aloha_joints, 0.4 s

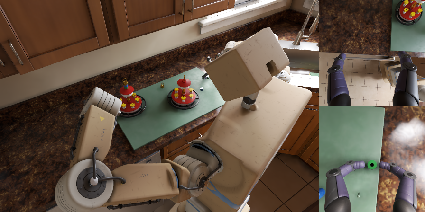R joints 100 66 -123 85 -42 -8 -150, 484 -535 18, 46 -10 -88, -21 -98 0, 30, tips 0 -23 130, 0 23 131. L joints 156 56 -125 120 -73 18 -129, 407 349 294, 46 -8 -88, -17 -98 0, 126, tips 0 75 146, 0 -74 147. Torso joints 563. Base. Camera -127 521 917, 52 -49 -70, -72 -70 -4
[2.725, 0.979, -2.188, 2.089, -1.280, 0.318, -2.246, 1.00, 0.000, 0.075, 0.146, 0.000, -0.074, 0.147, 1.746, 1.155, -2.154, 1.480, -0.728, -0.147, -2.616, 0.24, 0.000, -0.023, 0.130, 0.000, 0.023, 0.131, 0.563, 0.000, 0.000, 0.000]

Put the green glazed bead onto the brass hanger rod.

[2.725, 0.980, -2.188, 2.089, -1.280, 0.318, -2.246, 1.00, 0.000, 0.075, 0.146, 0.000, -0.074, 0.147, 1.732, 1.156, -2.156, 1.480, -0.710, -0.152, -2.617, 0.23, 0.000, -0.021, 0.130, 0.000, 0.021, 0.131, 0.563, 0.000, 0.000, 0.000]
